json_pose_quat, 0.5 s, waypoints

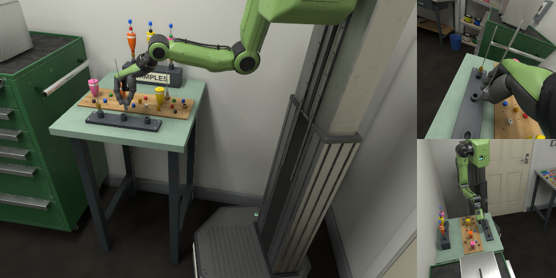R 505 -198 73, 12 23 -97, 89 -46 0, 6, tips 15 36 125, 24 57 126, 6 58 125, -10 40 64. Base. Camera 360 676 548, -14 -80 -59, -99 13 7
{"arm": {"position": [0.505, -0.198, 0.073], "rotation": [0.066, -0.846, -0.517, -0.111], "gripper": 0.006, "thumb": [0.015, 0.036, 0.125], "index": [0.024, 0.057, 0.126], "middle": [0.006, 0.058, 0.125], "ring": [-0.010, 0.040, 0.064]}, "base": [0.000, 0.000, 0.000]}

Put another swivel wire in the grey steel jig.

{"arm": {"position": [0.512, -0.181, 0.069], "rotation": [0.044, -0.826, -0.543, -0.142], "gripper": 0.004, "thumb": [0.015, 0.038, 0.124], "index": [0.024, 0.056, 0.126], "middle": [0.006, 0.057, 0.125]}}
